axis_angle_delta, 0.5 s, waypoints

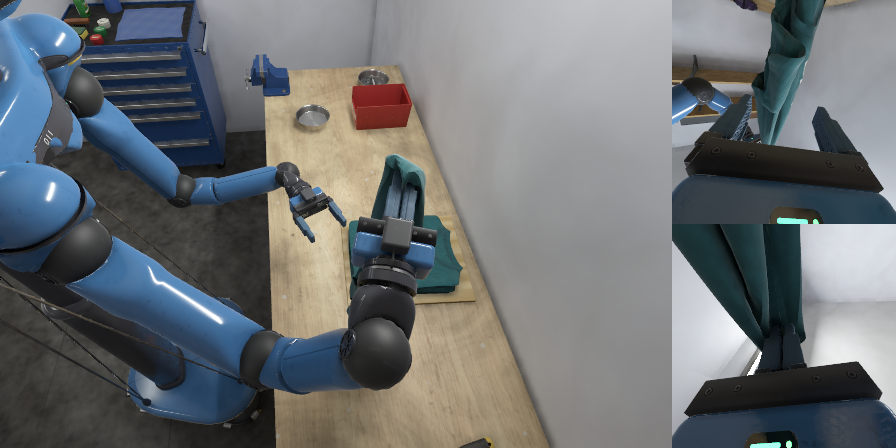R 565 -381 1613, 54 82 17, -83 55 0, 7. L 550 -136 1184, 19 -98 0, 98 19 0, 86. Base. Camera 347 -662 1991, 23 54 -81, 93 -36 3

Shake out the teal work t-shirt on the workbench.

right position: 0.0 0.0 0.0; rotation: 0.23 -0.77 0.60 0.1; gripper: 0.6
left position: 2.3 -4.8 -3.6; rotation: 0.19 -0.06 -0.98 1.7; gripper: 9.3
base: 0.0 0.0 0.0
